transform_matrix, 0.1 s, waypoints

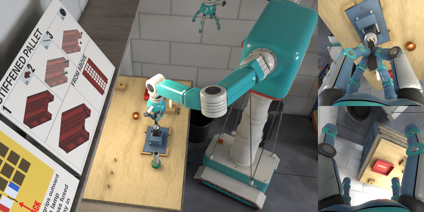R 390 -48 360, 0 0 -100, 0 100 0, 126, tips 0 -73 123, 72 0 123, 0 72 123, -72 0 123. L 370 528 201, 1 1 -100, 71 70 2, 7, tips 0 11 122, 9 0 122, 0 -9 122, -11 0 122. Base. Camera -129 1388 1388, 33 -58 -74, -87 -49 0
right matrix: -1.000 0.000 -0.001 0.390 0.000 1.000 0.000 -0.048 0.001 0.000 -1.000 0.360; gripper: 0.126; thumb: 0.000 -0.073 0.123; index: 0.072 0.000 0.123; middle: 0.000 0.072 0.123; ring: -0.072 0.000 0.123
left matrix: -0.703 0.711 0.014 0.370 0.711 0.703 0.009 0.528 -0.004 0.016 -1.000 0.201; gripper: 0.007; thumb: 0.000 0.011 0.122; index: 0.009 0.000 0.122; middle: 0.000 -0.009 0.122; ring: -0.011 0.000 0.122
base: 0.000 0.000 0.000

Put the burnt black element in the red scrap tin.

right matrix: -1.000 0.000 -0.001 0.391 0.000 1.000 0.000 -0.047 0.001 0.000 -1.000 0.359
left matrix: -0.703 0.711 0.013 0.369 0.711 0.703 0.009 0.528 -0.003 0.015 -1.000 0.228; gripper: 0.000; thumb: 0.000 -0.018 0.099; index: -0.028 0.000 0.086; middle: 0.000 0.027 0.085; ring: 0.027 0.000 0.086
base: 0.001 0.000 0.000
